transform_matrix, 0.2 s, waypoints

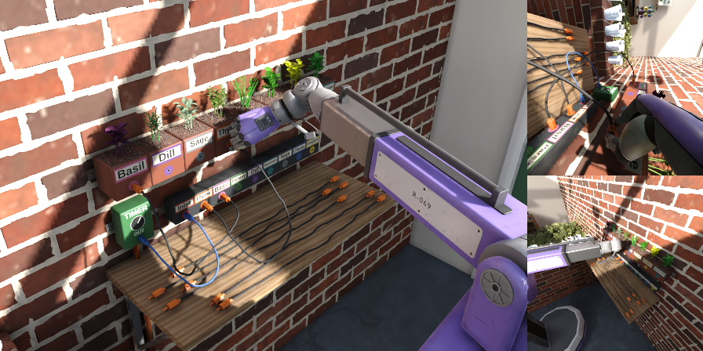R 788 -96 260, 76 4 -65, -5 100 0, 0, tips 17 39 120, 17 62 122, 7 32 69, -7 29 63, -17 31 56. Base. Camera -41 696 878, 58 -62 -53, -73 -68 0
matrix: -0.648 -0.049 0.760 0.788 -0.034 0.999 0.036 -0.096 -0.761 -0.002 -0.649 0.260; gripper: 0.000; thumb: 0.017 0.039 0.120; index: 0.017 0.062 0.122; middle: 0.007 0.032 0.069; ring: -0.007 0.029 0.063; little: -0.017 0.031 0.056
base: 0.000 0.000 0.000

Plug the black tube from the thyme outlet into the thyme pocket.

matrix: -0.645 -0.055 0.762 0.794 -0.037 0.998 0.041 -0.098 -0.763 -0.002 -0.647 0.260; thumb: 0.019 0.066 0.107; index: 0.021 0.032 0.110; middle: 0.007 0.032 0.070; ring: -0.008 0.029 0.062; little: -0.017 0.031 0.057
